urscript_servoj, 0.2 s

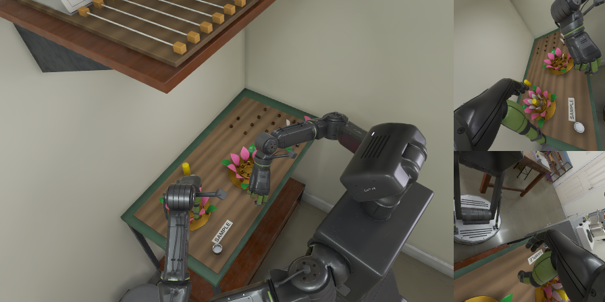R joints 64 30 -71 105 90 -78 -66, 384 -23 151, 23 2 -97, -65 74 -14, 52, tips 15 13 124, 24 80 125, 6 80 125, -10 40 66, -21 40 59. L joints 67 57 -46 113 84 -80 5, 461 202 310, 0 0 -100, -70 72 0, 96, tips 15 12 123, 21 -106 124, 4 -106 125, -13 -107 122, -28 -104 102. Torso joints 477. Base. Camera 15 488 1192, 45 -44 -78, -73 -68 -4
servoj([1.1117, 0.5205, -1.2419, 1.8384, 1.5792, -1.3644, -1.1514]) # right
rq_move(117) # right
set_thumb([0.015, 0.013, 0.124]) # right
set_index([0.024, 0.080, 0.125]) # right
set_middle([0.006, 0.080, 0.125]) # right
set_ring([-0.010, 0.040, 0.066]) # right
set_little([-0.021, 0.040, 0.059]) # right
servoj([1.1653, 0.9912, -0.7983, 1.9772, 1.4708, -1.4032, 0.0822]) # left
rq_move(0) # left
set_thumb([0.015, 0.012, 0.123]) # left
set_index([0.021, -0.106, 0.124]) # left
set_middle([0.004, -0.106, 0.125]) # left
set_ring([-0.013, -0.107, 0.122]) # left
set_little([-0.028, -0.104, 0.102]) # left
set_torso([0.477])
set_base([0.000, 0.000, 0.0000])

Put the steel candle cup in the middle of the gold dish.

servoj([1.1086, 0.4411, -1.2519, 1.8178, 1.4950, -1.3095, -0.9318]) # right
set_thumb([0.015, 0.014, 0.124]) # right
set_ring([-0.010, 0.040, 0.065]) # right
set_little([-0.021, 0.040, 0.060]) # right
set_base([0.000, 0.000, 0.0003])
